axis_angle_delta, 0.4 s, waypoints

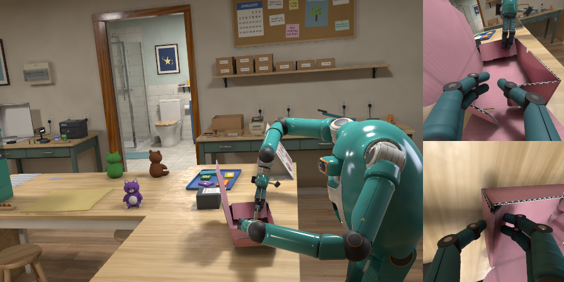R 445 -112 60, 25 27 -93, -9 96 26, 24, tips 0 -20 145, 12 23 145, -12 19 145. L 486 115 78, 9 -95 -31, -96 -1 -27, 13, tips 0 15 146, 12 -15 147, -12 -15 147. Base. Camera 523 1587 732, 6 -98 -21, -100 -4 -8

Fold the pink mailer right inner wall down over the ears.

right position: 0.2 0.2 -0.8; rotation: -0.97 0.09 -0.24 4.4; gripper: 1.2; thumb: 0.0 0.3 -0.1; index: 0.0 0.1 0.1; middle: 0.0 0.1 0.2
left position: 0.0 -0.2 -1.0; rotation: -0.01 1.00 0.00 8.1; gripper: 1.7; thumb: 0.0 0.4 0.1; index: 0.0 0.0 0.0; middle: 0.0 0.0 0.0
base: 0.0 0.0 0.0
